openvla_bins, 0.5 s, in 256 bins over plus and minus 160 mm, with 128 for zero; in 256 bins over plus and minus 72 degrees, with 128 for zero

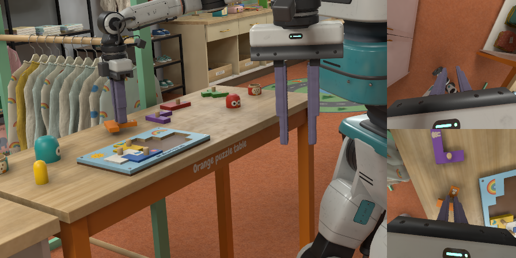R -201 -31 1572, 6 96 27, 48 21 -85, 12. L 158 9 858, 7 96 28, -98 1 21, 29. Camera 430, -7 -96 -28

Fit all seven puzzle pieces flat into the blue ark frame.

142 105 81 124 76 113 1 128 128 128 128 128 128 59
